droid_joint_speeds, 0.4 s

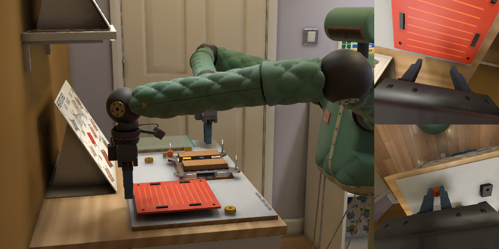R joints 106 41 -99 126 -79 85 -98, 589 -78 37, 0 0 -100, -3 100 0, 16. L joints -59 133 52 82 113 -79 27, 885 439 66, 0 0 -100, -2 100 0, 70. Torso joints 486. Base. Camera 899 1602 501, -14 -96 -23, -99 14 -1

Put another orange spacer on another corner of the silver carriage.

[0.09, -0.34, 0.11, -0.15, 0.18, 0.03, 0.19, 1.00, 0.00, 0.00, 0.00, 0.00, 0.00, 0.00, 0.00, 0.36, 0.001, 0.000, 0.000, 0.001]
